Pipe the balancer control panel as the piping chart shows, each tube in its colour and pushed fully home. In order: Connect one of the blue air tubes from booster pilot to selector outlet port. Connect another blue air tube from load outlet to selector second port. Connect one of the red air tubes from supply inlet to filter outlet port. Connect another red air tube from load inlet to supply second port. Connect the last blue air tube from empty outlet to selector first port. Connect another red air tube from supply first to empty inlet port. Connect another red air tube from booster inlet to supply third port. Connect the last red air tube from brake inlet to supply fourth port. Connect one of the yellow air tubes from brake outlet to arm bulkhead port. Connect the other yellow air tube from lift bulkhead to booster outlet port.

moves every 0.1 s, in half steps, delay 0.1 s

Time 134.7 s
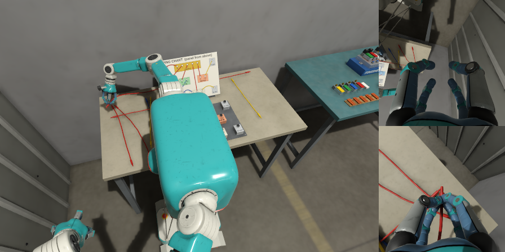C552 R375737478485587452452536580001t500497620i506500623m500512621r488500621e452674497 L418672286467584542481538409040t500527623i526500623m500473623r473500623e476667217

R525454393515438499500t500516488i470500476m500476483r524500483 L498518483
R525456393515438499500t500515489i472500477m500477484r523500484 L498518483
R522456394514440501500 L498518483
R525456393514440503500 L497520485
R530456394513440505500 L497520485502500502500
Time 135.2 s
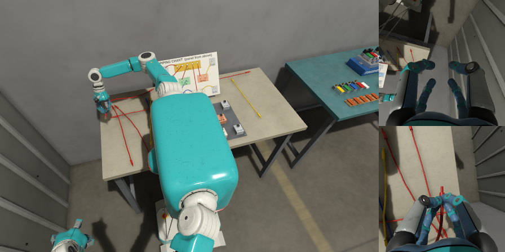C552 R381726450510593464415527545001t500497620i506500623m500512621r488500621e443672493 L417677282467584543481539410040t500527623i526500623m500473623r473500623e480670216

R534456395513440507500 L497520485
R534454397512440509500 L499522487
R532452396510438509500 L499522487
R528450398510440510500 L499522487
R522446396509440512500e428488436 L498522489
